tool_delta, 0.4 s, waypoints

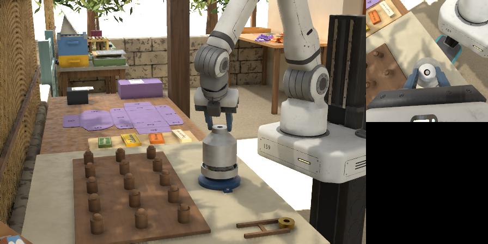R 101 352 1209, 14 87 47, 96 0 -28, 43. Camera 511, 0 27 96, 100 1 0

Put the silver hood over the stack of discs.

R492501515500500500489
